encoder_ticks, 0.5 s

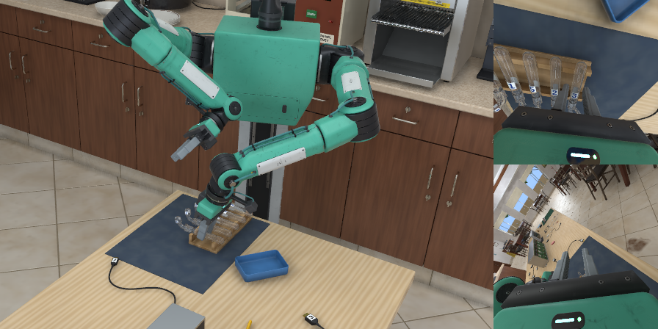R joints 120 17 -132 138 -126 107 10, 496 -196 1003, 77 -51 -39, -64 -54 -55, 27. L joints 91 6 -108 73 108 -63 130, 613 -100 844, -10 -25 -96, 93 -38 0, 28. Torso joints 594. Base. Camera 1980 101 1788, -88 -7 -47, -11 99 6
3413,2236,543,3616,612,3270,2167,27,3079,2112,822,2882,3276,1335,3525,28,594,0,0,2048

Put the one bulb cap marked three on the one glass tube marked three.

3414,2236,544,3617,613,3270,2167,27,3140,2134,851,2908,3314,1285,3530,28,593,0,0,2048
